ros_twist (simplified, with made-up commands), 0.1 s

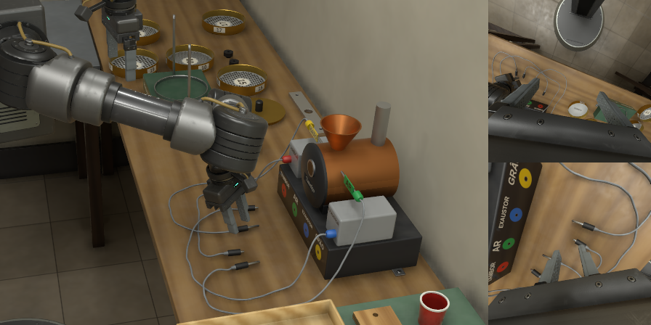R 489 -286 84, 25 -12 -96, -86 -49 -16, 34. L 315 -33 379, 0 0 -100, 0 100 0, 110. Camera -157 -1553 1159, 38 75 -54, 90 -43 5

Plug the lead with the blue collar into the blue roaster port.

right_twist: {linear: {x: 0.139, y: 0.197, z: 0.011}, angular: {x: -0.49, y: -0.22, z: 1.10}}
right_gripper: {position: 0.030}
left_twist: {linear: {x: 0.000, y: 0.000, z: 0.000}, angular: {x: 0.00, y: 0.00, z: 0.00}}
left_gripper: {position: 0.110}
